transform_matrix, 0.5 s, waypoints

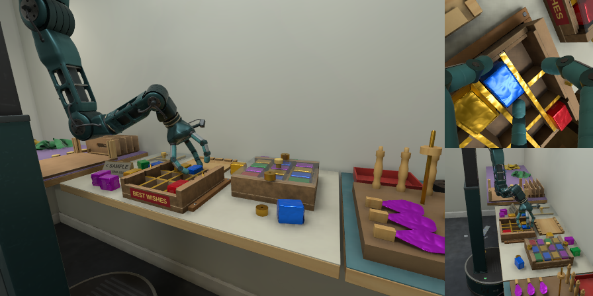R 224 -410 71, -2 -52 -85, -88 -39 26, 67, tips 0 -43 152, 34 19 152, -38 22 152. Base. Camera -318 -777 261, 87 44 -21, 44 -90 -4
matrix: 0.471 -0.882 -0.022 0.224 -0.758 -0.392 -0.522 -0.410 0.451 0.263 -0.853 0.071; gripper: 0.067; thumb: 0.000 -0.043 0.152; index: 0.034 0.019 0.152; middle: -0.038 0.022 0.152
base: 0.000 0.000 0.000

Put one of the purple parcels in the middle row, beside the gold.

matrix: 0.426 -0.904 0.039 0.219 -0.626 -0.326 -0.708 -0.396 0.653 0.278 -0.705 0.239; gripper: 0.066; thumb: 0.000 -0.042 0.152; index: 0.036 0.020 0.152; middle: -0.036 0.021 0.152
